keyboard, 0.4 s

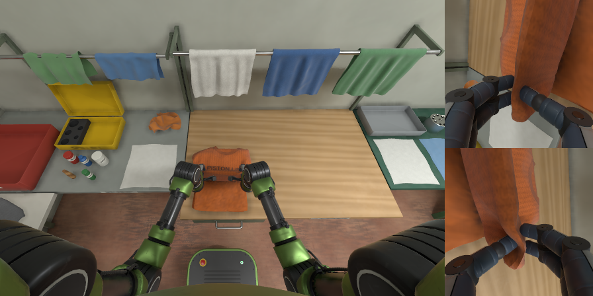R 96 854 398, -9 73 68, 8 -67 73, 2, tips 0 -9 142, 12 10 145, -12 10 145. L -98 854 398, 9 73 68, 8 67 -73, 2, tips 0 8 141, 12 -12 145, -12 -12 146. Base. Head 0 58. Camera 1834, 0 85 53, 100 0 0

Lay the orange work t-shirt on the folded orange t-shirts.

R> f37 s40 k2 x2 L> f37 s40 k2 x2
